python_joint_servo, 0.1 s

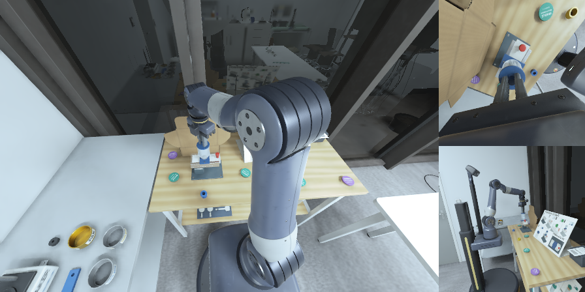R joints -24 25 80 0 75 69, 466 180 1033, 0 0 -100, -71 -70 0, 14. Torso joints 473. Base. Camera 20 147 1497, 67 -6 -74, -9 -100 0
arm.servo_j([-0.417, 0.435, 1.393, -0.002, 1.316, 1.213])
arm.gripper.move(0.014)
torso.move(0.473)
base.move(0.000, 0.000, 0.000)

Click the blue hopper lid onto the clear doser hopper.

arm.servo_j([-0.418, 0.438, 1.404, -0.002, 1.303, 1.213])
arm.gripper.move(0.000)
